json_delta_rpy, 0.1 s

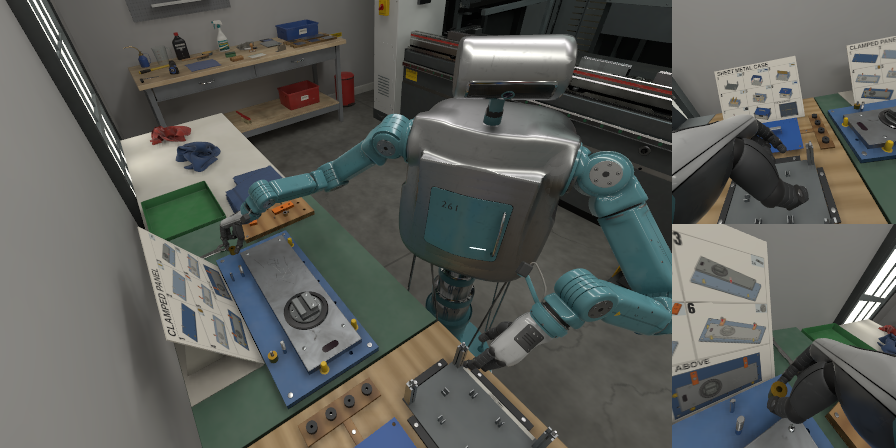R 386 -639 84, 39 5 -92, 10 -100 -1, 9, tips 15 29 124, 15 62 125, 7 45 63. L 441 113 172, -10 -49 -87, -98 19 1, 37, tips 15 -11 124, 15 -82 126, 6 -44 74. Base. Camera 868 83 828, -64 -42 -65, -50 86 -7

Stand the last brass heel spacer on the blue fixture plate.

{"right": {"position": {"x": 7.5, "y": 0.9, "z": -2.3}, "grip": 0.00}}
